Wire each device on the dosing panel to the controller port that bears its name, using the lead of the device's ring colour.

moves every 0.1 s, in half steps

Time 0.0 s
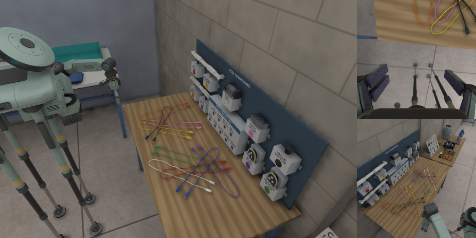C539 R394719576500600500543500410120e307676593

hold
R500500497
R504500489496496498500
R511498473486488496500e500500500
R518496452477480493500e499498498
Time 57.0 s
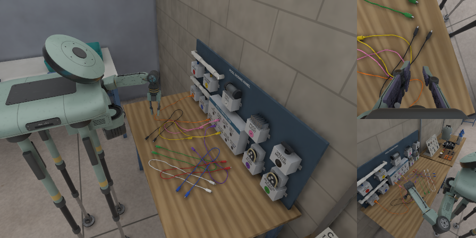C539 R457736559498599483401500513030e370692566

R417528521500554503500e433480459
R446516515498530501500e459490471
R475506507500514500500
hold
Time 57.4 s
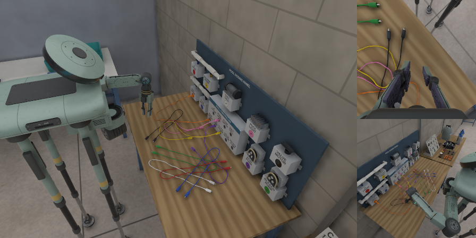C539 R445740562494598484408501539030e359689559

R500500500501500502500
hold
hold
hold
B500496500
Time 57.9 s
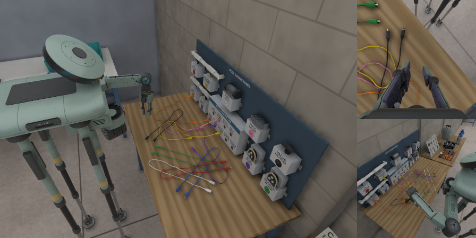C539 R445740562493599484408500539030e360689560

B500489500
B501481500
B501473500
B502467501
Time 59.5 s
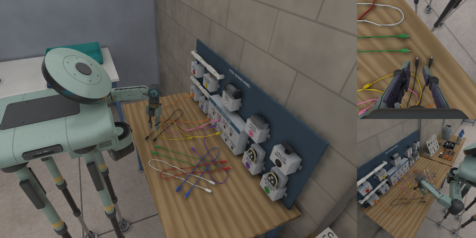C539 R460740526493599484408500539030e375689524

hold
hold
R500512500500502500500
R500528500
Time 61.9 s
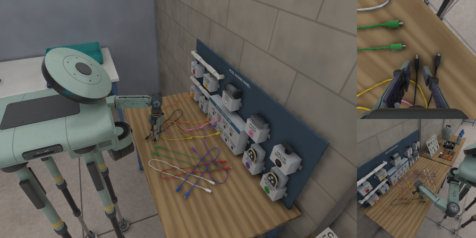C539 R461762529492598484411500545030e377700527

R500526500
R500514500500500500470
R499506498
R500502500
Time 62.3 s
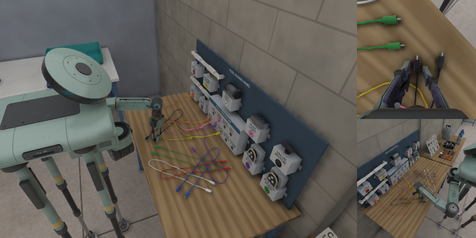C539 R461766529492598484411500545026e377702527

hold
hold
hold
hold
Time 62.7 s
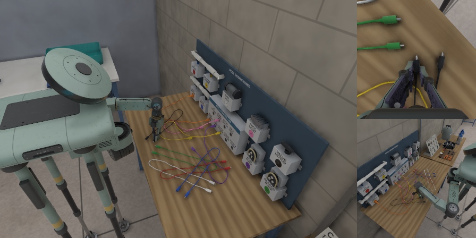C539 R461766529492598484411500545013e377703527

hold
hold
R500498500
R500494500
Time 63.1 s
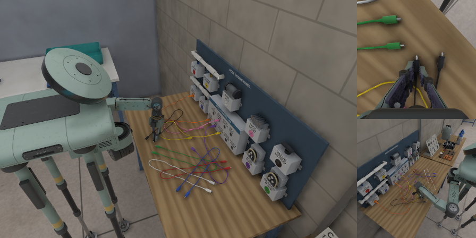C539 R461766529492598484411500545013e377702527

R500480500
R502462499500496500500
R507442497500478500500e500468497
R516434495500456500500e499458496
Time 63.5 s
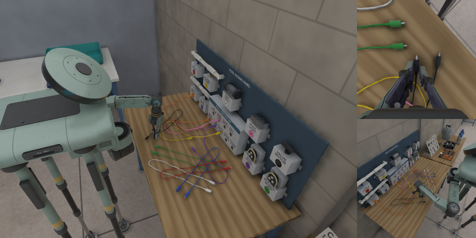C539 R462758529493598484408500540013e377699527

R525440490499438498500e501458494
R534454485497428500500e506464498
R547464482497420500500e515466503
R558470479499420498500e522464505
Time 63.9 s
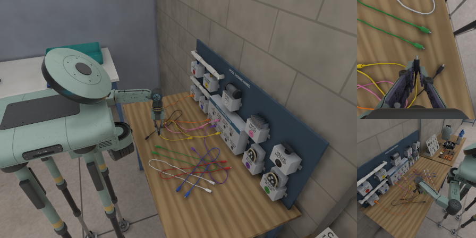C539 R469748526501598482400500491013e378690526

R567476475499420498500e529460507
R573480472499420498500e540454509
R579482470499420498500e550452511
R586484467499420498500e560454514
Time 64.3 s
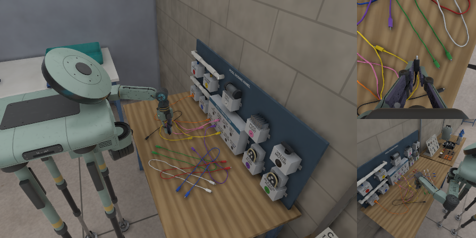C539 R484743521512598486422500437013e387681528

R590488466499422498500e570478523
R595488465499422498500e581498530
R601488463500420497500e595506532
R605490462500418497500e608500526
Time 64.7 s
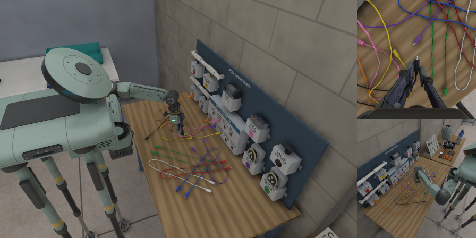C539 R504740513518598494468500405013e404678534

R608492459500420497500e622500520
R608492459500424497500e627498511
R607494460500436497500e630512506
R599494464500450497500e621508495
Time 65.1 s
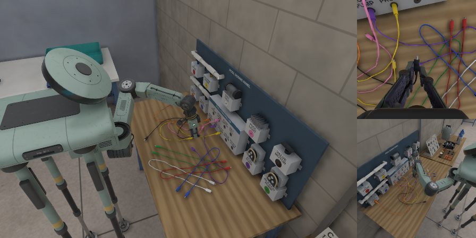C539 R527739505520598504520500402013e431678537

R577496471500468497500
R549496481502484499500
R521498491
hold
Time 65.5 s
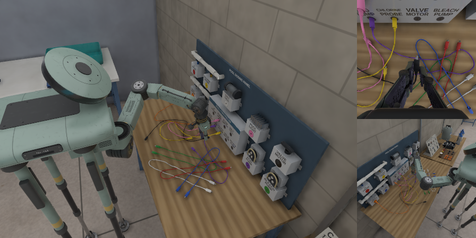C539 R538738500519598508535500406013e445678535

hold
hold
hold
B501499500
B501497500
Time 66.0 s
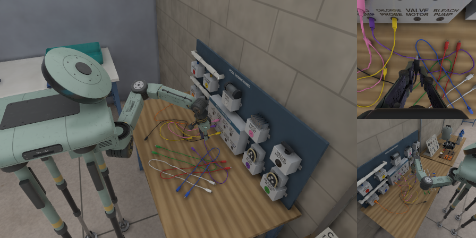C539 R538738500519598508535500406013e445678535

hold
hold
hold
R501500502
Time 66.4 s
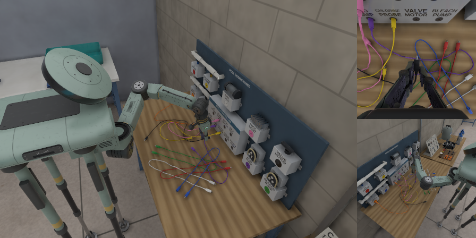C539 R539738499519598508535500406013e445678534

hold
hold
hold
R508512504
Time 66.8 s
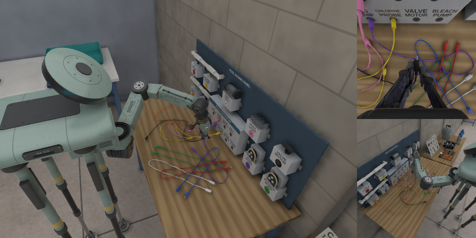C539 R539738500519598508535500406013e446678534

R519528508
R543548515
R562558522
R570556526e555532492
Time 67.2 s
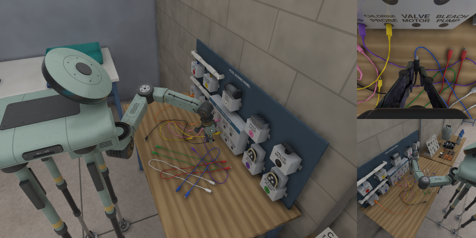C539 R549748503519598507535500406013e452684534

R566544524e548526490
R548528518e532518492
R530516512
R515506506
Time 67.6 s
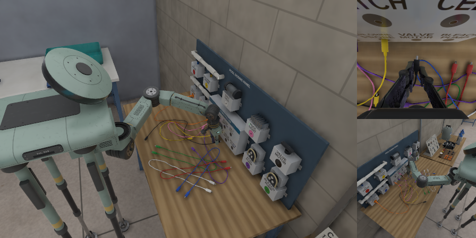C539 R558754507519598507535500406013e460688532

hold
hold
hold
hold
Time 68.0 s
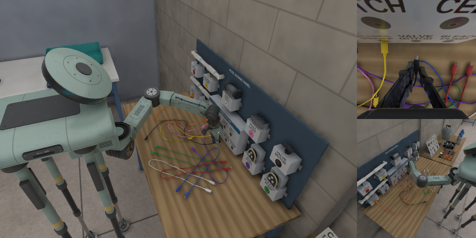C539 R558754507519598508535500406013e461688532

R518502509
R532504518
R534504516
R526500510
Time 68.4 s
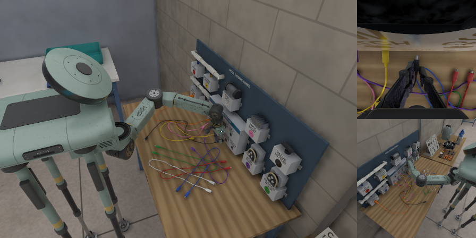C539 R563755510519598507535500406013e465690531

R521498506
R517500505
R515500506
R518502506e511500494
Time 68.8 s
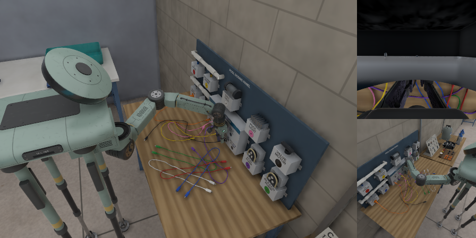C539 R566754511519598507535500406013e467691530

R521502506e514496492
R522502508
R519502508
hold
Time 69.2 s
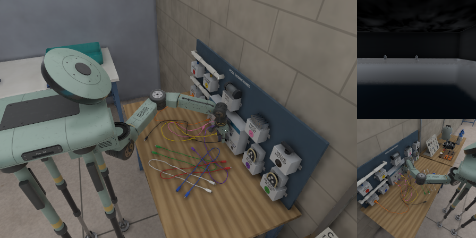C539 R568754511517598507535500406013e470690528

hold
hold
R505502503
R497502500
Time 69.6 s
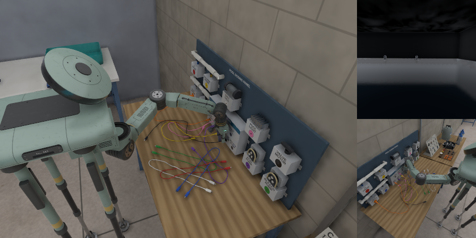C539 R568754511518598507535500406013e470690528

R496500501
hold
hold
R497500500500500500517
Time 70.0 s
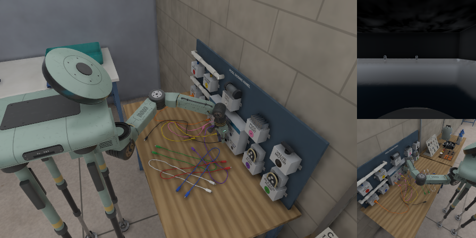C539 R568754511519598507535500406013e468690529

hold
hold
hold
hold
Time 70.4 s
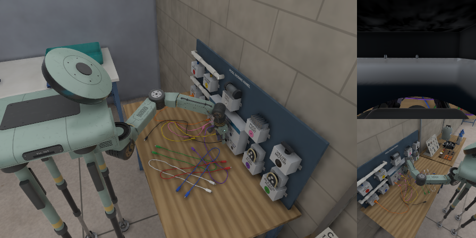C539 R567754511519598507535500406030e468690529

hold
R493490498
R482472494
R464446488
R445420480e453450509
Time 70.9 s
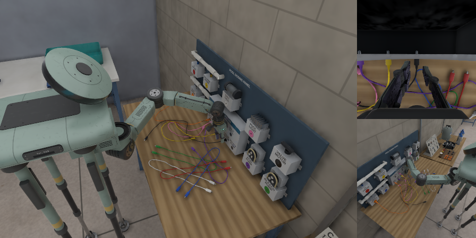C539 R564749509520598507535500406030e465687530

R433406474500502500500e442440508
R429402472498506501500e443444505
R421416463500516503500e437458507
R409442450500530503500e432474511
